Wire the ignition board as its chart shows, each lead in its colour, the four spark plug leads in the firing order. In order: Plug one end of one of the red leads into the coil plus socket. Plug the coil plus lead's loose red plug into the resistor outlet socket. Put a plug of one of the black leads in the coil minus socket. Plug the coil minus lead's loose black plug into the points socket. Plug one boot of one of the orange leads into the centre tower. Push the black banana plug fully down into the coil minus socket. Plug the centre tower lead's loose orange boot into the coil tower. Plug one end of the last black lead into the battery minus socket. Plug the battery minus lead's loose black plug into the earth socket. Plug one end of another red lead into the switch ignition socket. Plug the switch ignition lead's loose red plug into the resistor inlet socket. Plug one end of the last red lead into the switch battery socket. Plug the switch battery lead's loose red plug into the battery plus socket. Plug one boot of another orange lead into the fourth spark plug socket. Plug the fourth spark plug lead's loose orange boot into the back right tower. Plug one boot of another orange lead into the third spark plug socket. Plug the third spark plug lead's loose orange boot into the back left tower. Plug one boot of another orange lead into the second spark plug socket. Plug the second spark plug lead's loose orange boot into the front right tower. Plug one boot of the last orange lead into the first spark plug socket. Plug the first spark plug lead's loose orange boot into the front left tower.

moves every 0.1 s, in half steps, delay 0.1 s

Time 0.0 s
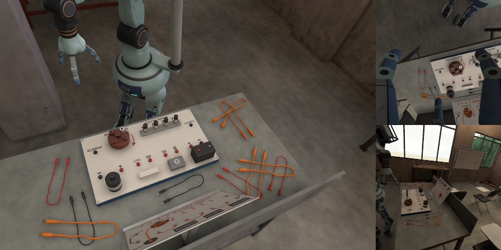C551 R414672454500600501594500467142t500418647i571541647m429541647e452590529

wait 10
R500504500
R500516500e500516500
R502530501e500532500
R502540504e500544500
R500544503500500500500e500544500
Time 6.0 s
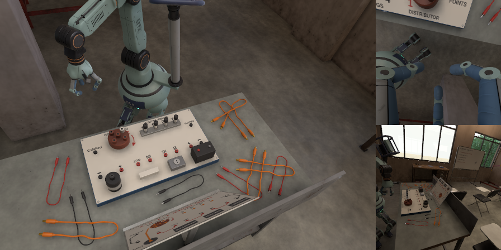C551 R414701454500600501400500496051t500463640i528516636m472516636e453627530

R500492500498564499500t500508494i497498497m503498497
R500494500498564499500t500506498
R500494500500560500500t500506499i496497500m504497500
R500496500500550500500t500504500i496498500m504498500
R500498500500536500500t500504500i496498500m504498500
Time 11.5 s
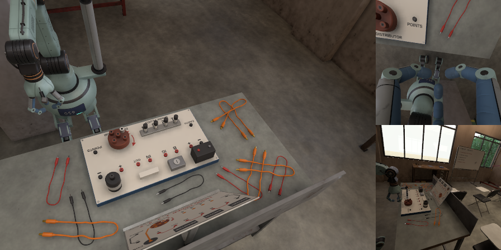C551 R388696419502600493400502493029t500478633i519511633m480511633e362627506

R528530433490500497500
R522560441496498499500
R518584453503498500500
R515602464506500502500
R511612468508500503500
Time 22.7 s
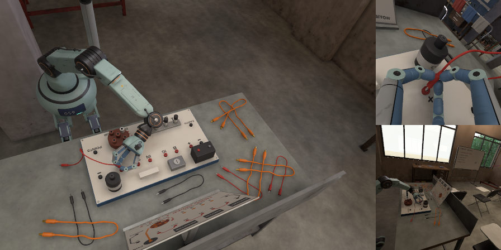C551 R455739381447536423416493554010t500485631i510505631m490506631e422674466

R497502500
R496504499502500501500
R496504499
R496506499502500501500
R494508498502500501500
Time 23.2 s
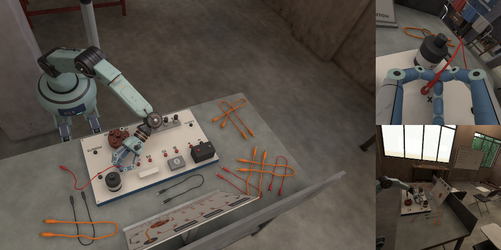C551 R454740381447536423416492554010t500485631i510505631m490506631e422674466

R494508498
R497508498
R498508499
hold
hold
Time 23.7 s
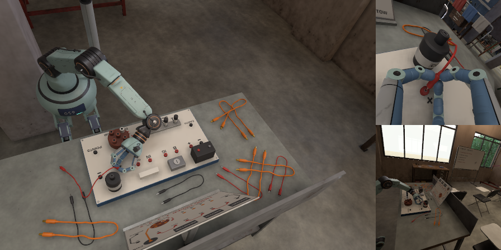C551 R453742381447536424416491554010t500485631i510506631m490506631e422675465

hold
hold
hold
R502502504
R505500506t500507496i500495499m501495499
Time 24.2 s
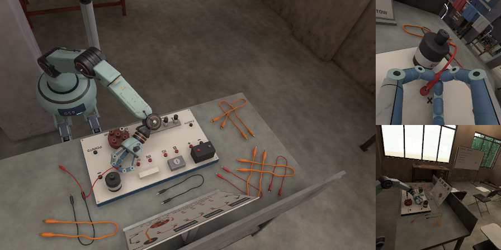C551 R453742381447536424417491554010t500485631i510506631m490506631e422675465

R507500508
R506502509t500506496i500496499
R506502509m501496498
R507502508t500506496
R507502508
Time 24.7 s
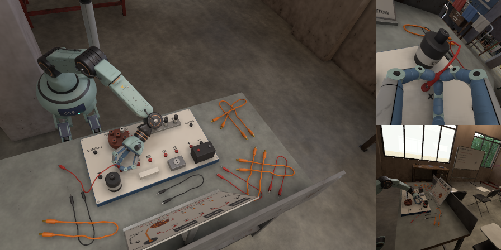C551 R454742383447536424417491554010t500485631i510506631m490506632e422675466

R506502509i500497499
R505502506508500496500
R505504504514500491500i500497500
R502504501517500488500t500506496m500495497
R502506501520500487500
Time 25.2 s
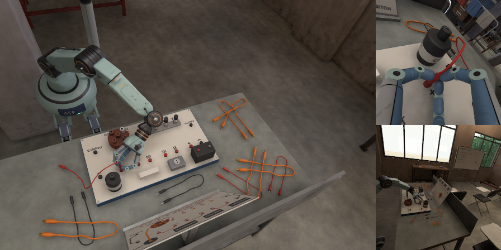C551 R455742384448544426416491554011t500484632i511506631m490507632e422673466

R500506500521500486500
R500506500518500486500
R498504499510500493500
hold
hold
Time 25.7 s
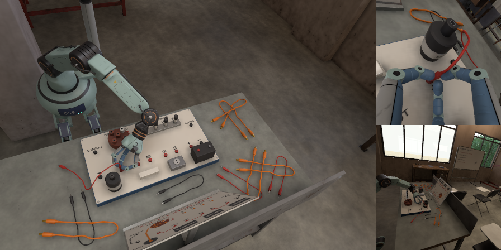C551 R455743384453558434415492553012t500484632i512506632m489506630e418669466

Ri497496498m500497500
Rt500508495i496496497m501496499
R500506500t500512492i491492492m507493494
Rt500516488i485489487m513489489
R499508502502500501500
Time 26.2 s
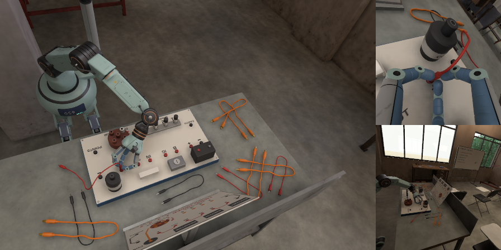C551 R456743384453558434415493553010t500484632i512506631m490504629e418669466

R497510500i485488486m508494496
R497512500i484487486m501500504
R497514500t500516487i485486485m496503508
R497516500m494504509
R496516499m493504510
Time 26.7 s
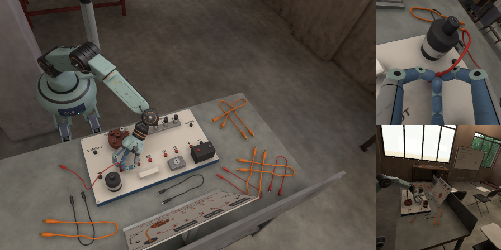C551 R456745384454559434415493553004t500485632i511506632m500498622e418670466

R496512499t500516486i485485484m493504510
Rm492505511
R496512499502500501500i485484483m491506512
hold
Ri485483482m490507513
